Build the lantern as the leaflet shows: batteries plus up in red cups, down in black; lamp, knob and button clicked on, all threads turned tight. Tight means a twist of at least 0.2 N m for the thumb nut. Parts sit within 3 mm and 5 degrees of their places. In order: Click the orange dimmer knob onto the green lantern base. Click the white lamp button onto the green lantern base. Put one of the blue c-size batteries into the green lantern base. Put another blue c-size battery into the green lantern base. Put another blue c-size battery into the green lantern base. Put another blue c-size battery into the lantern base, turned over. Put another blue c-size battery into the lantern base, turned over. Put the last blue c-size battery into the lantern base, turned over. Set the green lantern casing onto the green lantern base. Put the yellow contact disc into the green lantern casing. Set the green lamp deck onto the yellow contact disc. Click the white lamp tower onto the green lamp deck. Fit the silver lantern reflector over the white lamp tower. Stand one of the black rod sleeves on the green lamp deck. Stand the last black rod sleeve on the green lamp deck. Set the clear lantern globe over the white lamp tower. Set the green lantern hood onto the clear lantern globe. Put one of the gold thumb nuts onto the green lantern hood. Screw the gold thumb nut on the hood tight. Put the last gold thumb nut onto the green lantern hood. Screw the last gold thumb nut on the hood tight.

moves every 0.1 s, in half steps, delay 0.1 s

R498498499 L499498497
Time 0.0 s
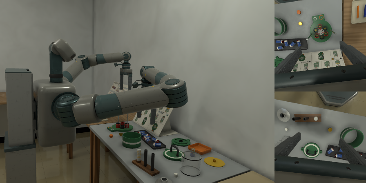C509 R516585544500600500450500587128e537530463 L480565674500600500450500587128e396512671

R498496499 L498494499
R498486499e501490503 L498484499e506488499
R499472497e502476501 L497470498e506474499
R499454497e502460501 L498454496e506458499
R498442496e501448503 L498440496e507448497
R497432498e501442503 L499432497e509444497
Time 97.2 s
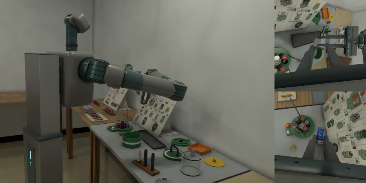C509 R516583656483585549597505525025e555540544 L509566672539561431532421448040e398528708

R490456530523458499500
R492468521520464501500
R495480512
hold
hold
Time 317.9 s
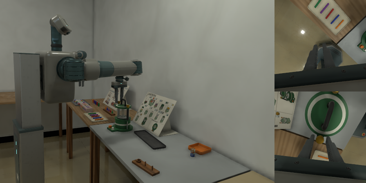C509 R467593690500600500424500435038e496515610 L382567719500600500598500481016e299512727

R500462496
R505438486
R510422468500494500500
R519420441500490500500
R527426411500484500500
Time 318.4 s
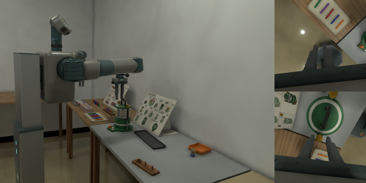C509 R468584687500600500425500434038e498511608 L382567719500600500598500481016e299512727

R536438388500482502500
R541456370500480502500
R543472362498482502500
R541482358498480500500
R541484358498482500500
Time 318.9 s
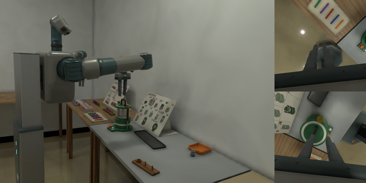C509 R476574664500600501434501425038e511503589 L382567719500600500598500481016e299512727

R541486358498480500500
R543488358498480502500
R543488358498480502500
R545488358498480500500
R543488358498480500500
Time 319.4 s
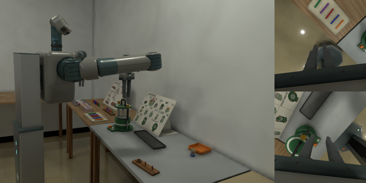C509 R485571636500600501445501416038e522502561 L382567719500600500598500481016e299513727

R543488358498480500500
R543488358498482500500e506504352
R543488358498482500500e498506346
R543488358498482500500e488506347
R543488360498480500500e480512347
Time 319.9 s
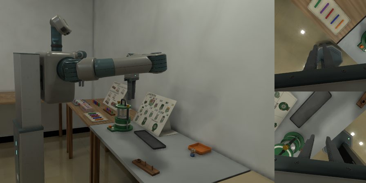C509 R494568607500600501457501410038e525503530 L382567719500600500598500481016e299513727

R543488360498480500500e470514348
R539488372498480500500e465514360
R534490390498482500500
R522492421498484500500
R512496455
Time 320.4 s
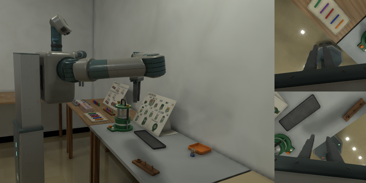C509 R503566581500600501470501405038e519506500 L382566719500600500598500481016e299513727

hold
hold
hold
hold
hold
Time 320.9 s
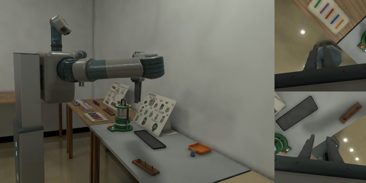C509 R504566578500600500473500404038e517507494 L382567719500600500598500481016e299513727

hold
hold
hold
hold
hold
